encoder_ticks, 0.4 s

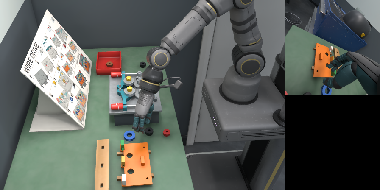R joints 11 14 33 113 26 28 -54, 451 210 914, -2 -2 -100, 60 80 -3, 27, tips 12 20 104, 20 59 106, 6 59 106. Torso joints 484. Base. Camera 507 832 1583, -6 -75 -66, -100 8 0
2168,2207,2421,3330,2338,2366,1438,27,12,20,104,20,59,106,6,59,106,484,0,0,2048

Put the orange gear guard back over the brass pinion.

1582,2225,1982,3307,1774,2277,2465,27,12,19,105,20,59,106,6,58,105,484,0,0,2048
